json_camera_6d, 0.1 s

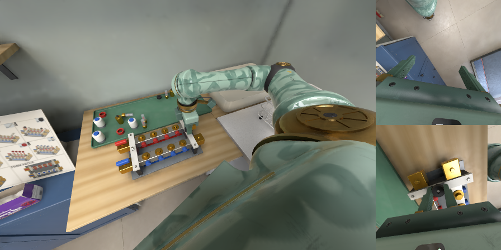R 0 15 538, 1 65 76, 29 73 -62, 27. L -446 394 44, -1 64 76, -31 73 -61, 110. Base. Head -42 50. Camera 1410, 0 -64 -77
{"right": {"position": [0.000, 0.015, 0.538], "rotation": [0.957, -0.230, 0.178, 0.290, 0.728, -0.621], "gripper": 0.027}, "left": {"position": [-0.446, 0.394, 0.044], "rotation": [0.951, 0.242, -0.193, -0.309, 0.725, -0.615], "gripper": 0.110}, "base": [0.000, 0.000, 0.000], "head": [-0.732, 0.872]}

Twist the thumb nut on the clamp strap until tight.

{"right": {"position": [0.001, 0.015, 0.539], "rotation": [0.975, 0.154, -0.158, -0.220, 0.748, -0.627], "gripper": 0.022}, "left": {"position": [-0.446, 0.394, 0.044], "rotation": [0.951, 0.242, -0.193, -0.309, 0.726, -0.615], "gripper": 0.110}, "base": [0.000, 0.000, 0.000], "head": [-0.731, 0.871]}
